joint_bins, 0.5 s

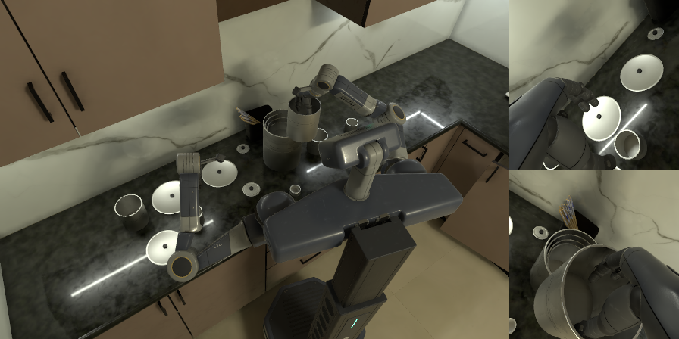R joints 19 100 -57 78 67 -104 45, 543 -58 418, -10 -2 -99, 99 13 -10, 72, tips 15 6 127, 21 78 126, 4 107 128, -14 104 122, -27 80 109. L joints 90 79 -53 108 82 -93 12, 401 413 340, 0 0 -100, -100 -1 0, 69, tips 15 -5 124, 24 -89 125, 6 -89 125, -10 -40 66, -21 -39 60. Torso joints 625. Base. Camera -422 410 1321, 62 -17 -77, -28 -96 -2

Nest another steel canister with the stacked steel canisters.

128 128 128 128 128 128 128 255 128 128 128 128 128 128 128 128 128 128 128 128 128 128 128 128 128 128 128 128 128 128 185 128 128 128 128 128 128 128 128 128 128 128 128 128 128 128 128 122 164 122
